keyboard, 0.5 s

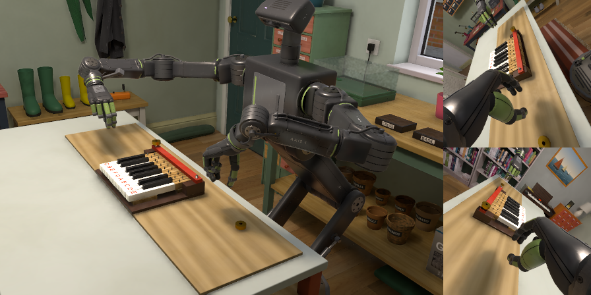R -362 557 1465, 15 96 -23, 44 -27 -85, 30, tips 15 24 124, 24 69 125, 6 69 125, -10 41 66, -22 39 60. L 23 562 1091, -1 100 0, 73 0 -68, 36, tips 15 -21 125, 24 -72 126, 6 -72 125, -10 -41 66, -21 -39 60. Base. Camera 675, 1 40 92, 100 -4 0

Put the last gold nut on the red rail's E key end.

R> x1 L> d45 f52 s65 q5
